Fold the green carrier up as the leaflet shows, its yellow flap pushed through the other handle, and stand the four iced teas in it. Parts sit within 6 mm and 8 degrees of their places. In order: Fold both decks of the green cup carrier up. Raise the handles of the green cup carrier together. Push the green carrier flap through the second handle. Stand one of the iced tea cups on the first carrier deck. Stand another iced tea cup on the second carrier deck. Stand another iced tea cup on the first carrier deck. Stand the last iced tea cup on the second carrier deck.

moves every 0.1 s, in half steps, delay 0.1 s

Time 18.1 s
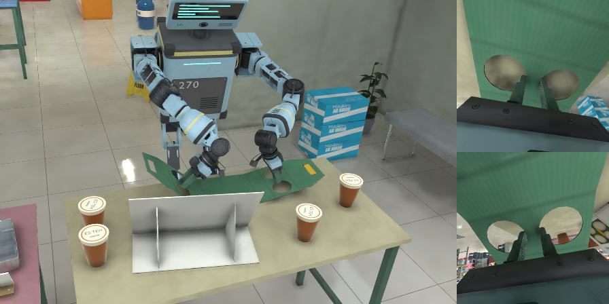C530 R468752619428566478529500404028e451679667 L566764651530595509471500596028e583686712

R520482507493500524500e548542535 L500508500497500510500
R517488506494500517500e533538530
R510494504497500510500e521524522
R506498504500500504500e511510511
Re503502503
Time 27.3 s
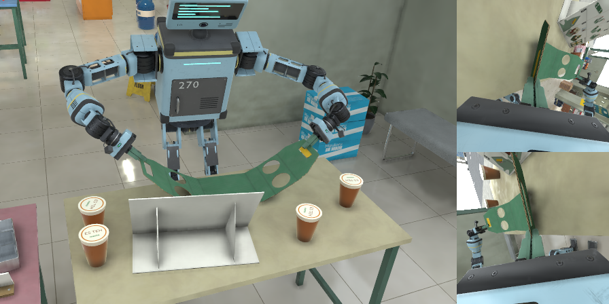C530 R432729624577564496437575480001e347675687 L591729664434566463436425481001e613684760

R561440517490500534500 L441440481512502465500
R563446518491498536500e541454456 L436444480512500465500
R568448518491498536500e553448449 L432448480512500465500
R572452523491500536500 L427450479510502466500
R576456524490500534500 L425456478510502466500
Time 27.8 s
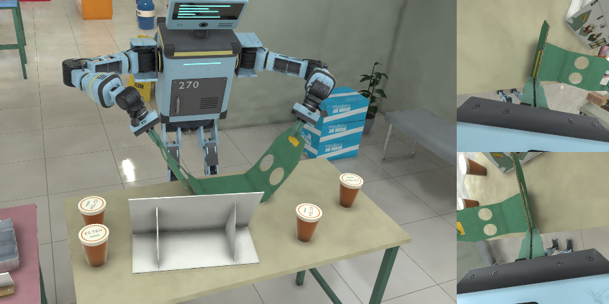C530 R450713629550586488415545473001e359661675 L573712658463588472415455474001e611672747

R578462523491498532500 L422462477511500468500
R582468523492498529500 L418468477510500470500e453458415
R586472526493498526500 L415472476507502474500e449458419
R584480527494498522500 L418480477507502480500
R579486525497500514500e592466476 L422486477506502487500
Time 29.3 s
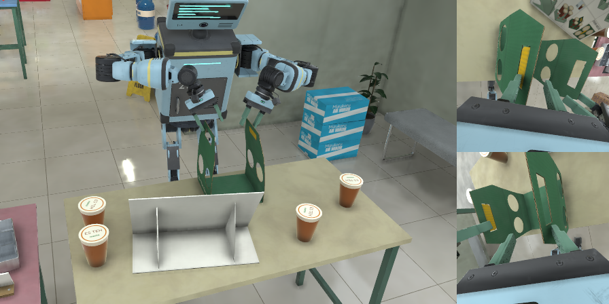C530 R496698644551585489416547473087e391654660 L527699644456586474417450475046e595671720

R537486511506500478500 L473502491494504539500
R537490511504500483500 L476502493493506537500
R532496509502500493500 L480504493493506537500
R524504507498500501500 L483504494493504537500
R519508505497500508500e529482497 L486506497493504537500
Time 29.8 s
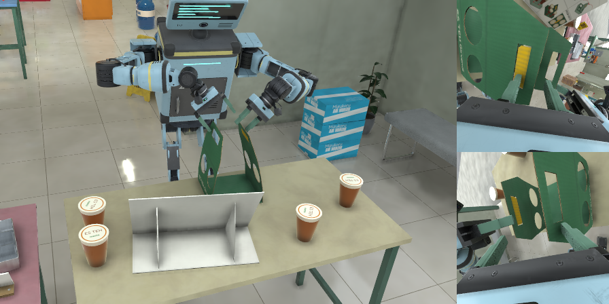C530 R505695647562578492423559476110e395656659 L520699642428564473439423482046e596683723

R515508505496500512500 L488506496491502536500
R517512504495500519500 L492506497489500537500
R517518506493500524500 L496506500488500535500
R517520506492500529500 L503504501490500534500
R510522504492500533500 L505502502491500532500
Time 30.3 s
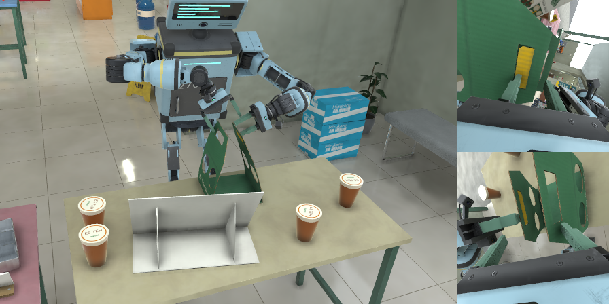C530 R510698648551585489416547473110e404651659 L518700641412537469464407490046e595695728

R507522502491500536500 L504502500493500524500
R505520502489500537500 L502500499495500515500
R503520503490500534500 L502500499497500508500
R501520502490500530500 L500500500
R500518500491500525500
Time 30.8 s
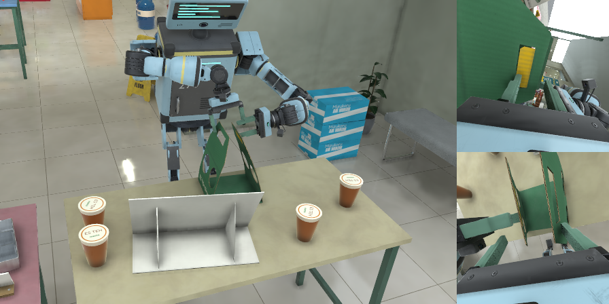C530 R511704649519596479405513470110e425644661 L519701642407518467483402496046e594705732

R502512499493500520500
hold
hold
R498500501500500500500
hold
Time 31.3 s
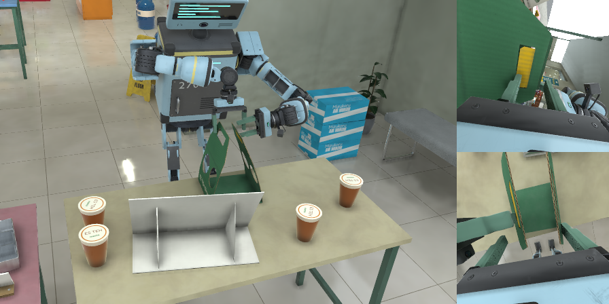C530 R512706649508597475405500470110e430643662 L519701641407518467483402496046e594705732

hold
R500506500500500500494
R497512499500502500486
R497518499 L500500500
R497524499500502500489
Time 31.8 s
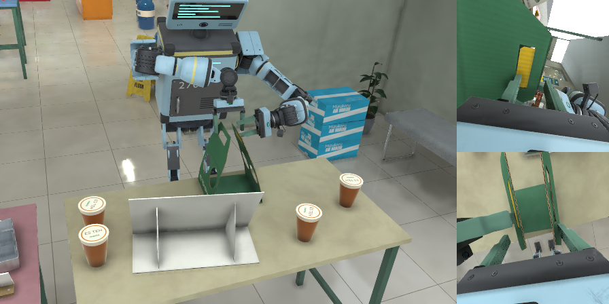C530 R511708649508597475405500470096e430644662 L519701642407518467483402496046e594705732

R497534499
R497536499 L503502501500500500504
R497538499 L512506504
R497536499 L522512506
R499534498 L532518509500498500500
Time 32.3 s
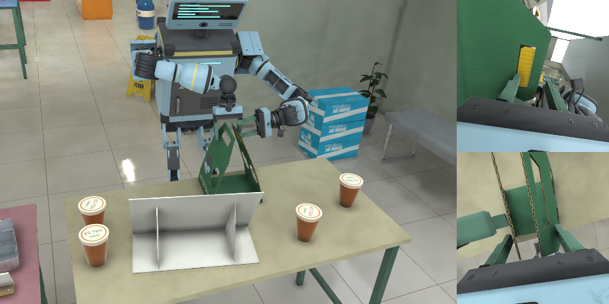C530 R510717648508597475404500471085e431649661 L521701642407518467483402495050e594705733

R500530500 L536522509
R500530500e506508500 L536524509500498500500
R497538499 L534528504500498500500
R497546499 L529528497500498500500
R497552499 L527532493500498500500
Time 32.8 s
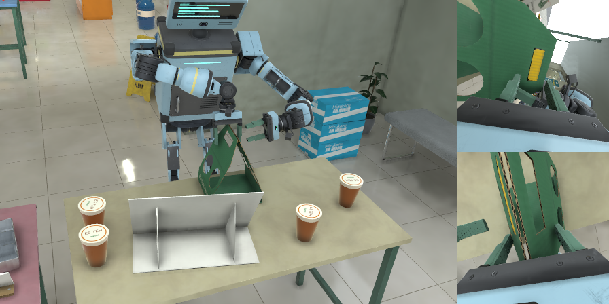C530 R511721648508596474404500471086e431650661 L529707645408518466483402495050e596707738

R500542500 L522530491
R499536498503502501490 L520530490
R499530498503502501490 L515530488
R499526498500500500490 L511530485
R501520497500500500490 L509530484
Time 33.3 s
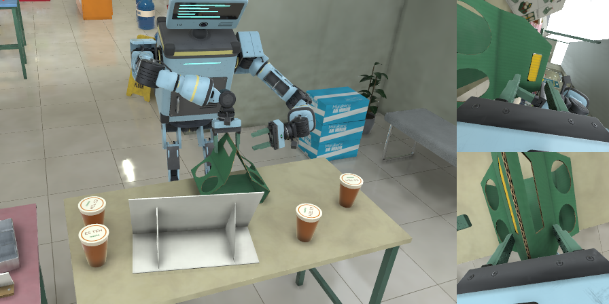C530 R510730649508597475404500472077e432655660 L535715642408518465483402495050e595709738

R499518498501500502490 L509530484
R500518500501500502460 L507528486
R500518500500500500490 L504522488
R500518500502500499490 L503516490
R499520498500500500490 L502510495
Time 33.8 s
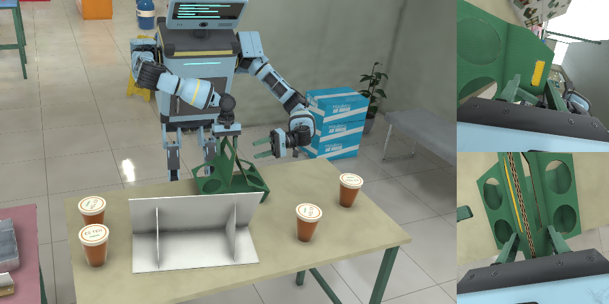C530 R511734648507596475404500472058e433657660 L537723639408518465483402495050e591711735

R499526498500500500490
R500532500501500502490 L501502497
R500534500501500502490
R500530500500500500490
R499518498500500500490
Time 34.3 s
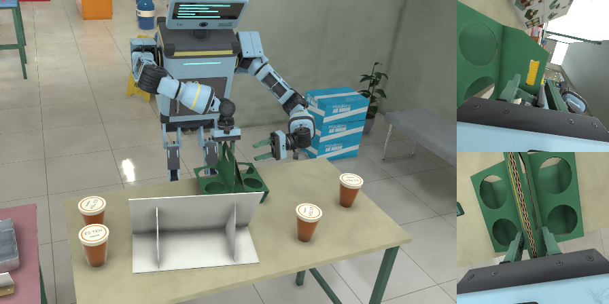C530 R511740648507597475404500472037e434661660 L537724638408518465483402495050e591712734

R499508498500500500490
R500504500500500500490
R500504500500500500490
R500502500501500502491
hold
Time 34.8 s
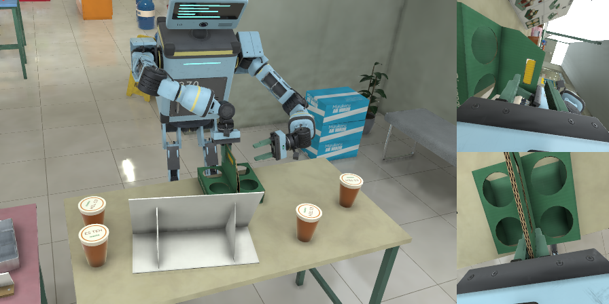C530 R511742648508596475404500471009e434662660 L537724638408518465483402495050e591712734

R500502500500500500495
hold
hold
hold
R503500501 L476500493
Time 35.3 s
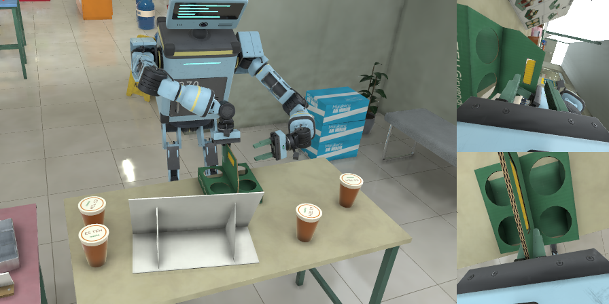C530 R510742648508596475404500471004e434662660 L537724638408518465483402495050e591712734

R504496500 L451502485500498500500
L434502481
L432502480
L439500481
L449502486
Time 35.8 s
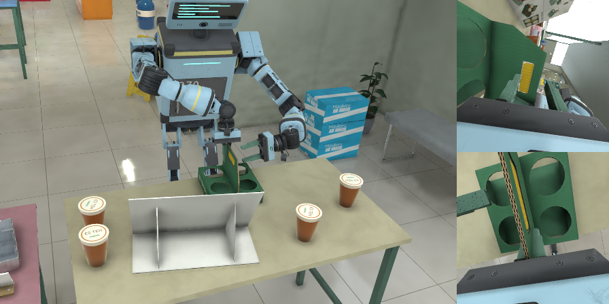C530 R511742649507597475404500471004e435661660 L521724633408518464483402495050e585713729

L459502488
L468502489
L476500493499500503500
L481500495
L483500496500500504500
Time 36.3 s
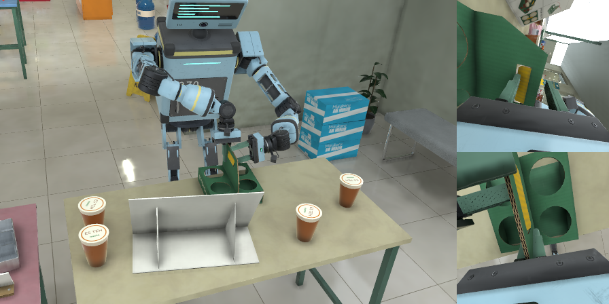C530 R511742648507596475404500472004e434662660 L513724631408517464484401496050e581715726

L486500497500500504500
L488500498
hold
L503500503
L517500506499502498500
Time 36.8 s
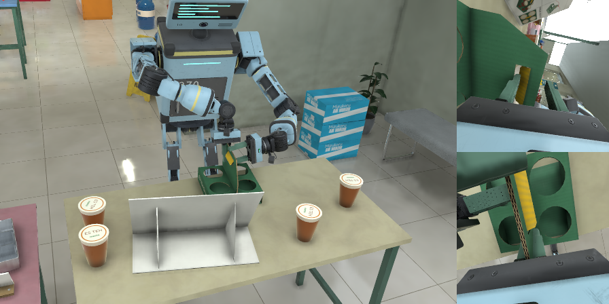C530 R511742648507596475404500472004e434661660 L512724630408515464485401496050e580715726

L544500513500500496500
L568498518
L578498523502500499500
L580494522
L569494518
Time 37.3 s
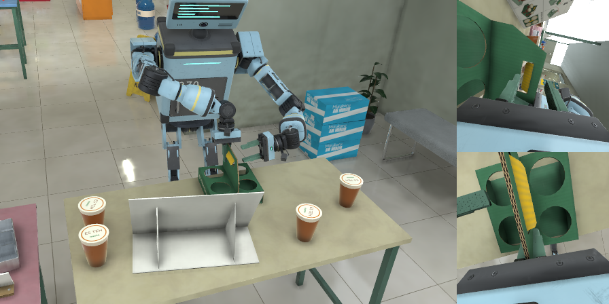C530 R511742648508596475404500472004e435662660 L529724635408517464483402495050e588713732

L553496513
L529498508
hold
hold
hold
R500502500500500500540 L508502503498502494540
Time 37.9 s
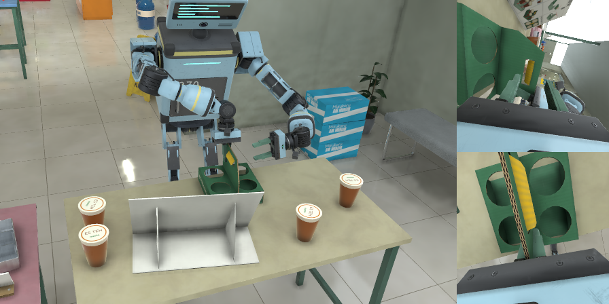C530 R511742649508596475404500472004e435662660 L536723637408517464483402495050e591712734

R500498500500500500540 L520502507496506491540
R500484500500500500540 L538504515493510483540
R502466499500500500532 L553508520490514476540
R500434500 L563508522489516472528
R498408501500498500540e487444505 L567508523490518470500
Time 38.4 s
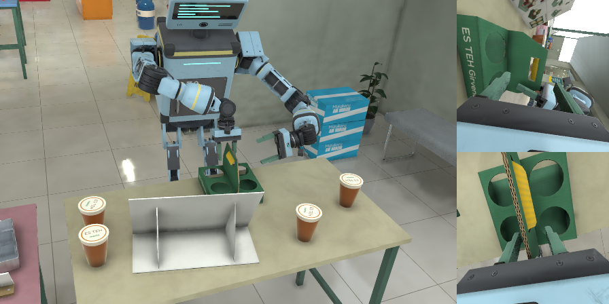C530 R511737648508597475404500472060e433657660 L545724641409529470469405503103e594706734

R485398495500494500540 L568508525490518470500
R470404490500488500536 L568506525488516470500
R438436479503482501500 L568508525488516470500
R410474469500478500500 L569508522489518468500
R395502464500476500500 L569508522489518468500
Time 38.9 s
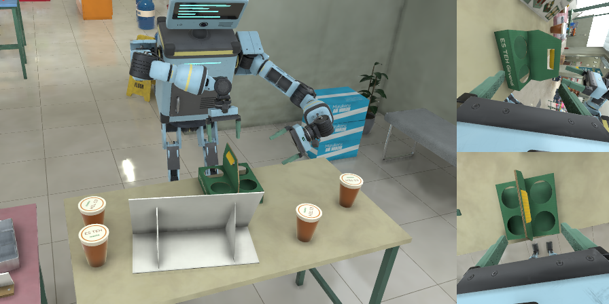C530 R502715645510597476408500462110e417647659 L564726648416551480446418519110e599698735

R394512467500474500500e389508501 L569506522488518470500
R394516467501474502500e392510509 L572508523488518470500
R394516467501474502500e394514516 L572506523490516470500
R395514464500476500500 L569504522488516470500
R393518465500476500500 L569508522488518470500
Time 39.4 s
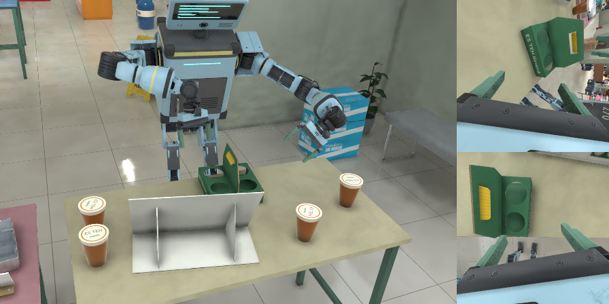C530 R473718636515597479420500441110e387650662 L583728654431571486430440537110e603691737

R394518467500474500500 L571508521490518470500
R396514466500474500500 L572504519490516470500
R396514466500476500500 L571506521488516470500
R392516467501474502500e432518540 L573504521487518468500
R394514467501474502500e439514541 L573504521489518468500
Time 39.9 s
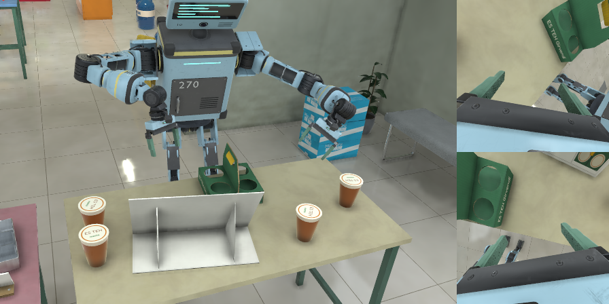C530 R445722626520596484436501424110e364657672 L602730660451586487424465555110e607686741

R394514467500474500500e445518541 L573504521490516470500
R393514465500474500500e453518538 L572502519488516470500
R395518469500476500500e463516532 L566508519489516472500
R395514469498476501500 L555504515491514478500
R394512467498474501500 L546498512493510481500
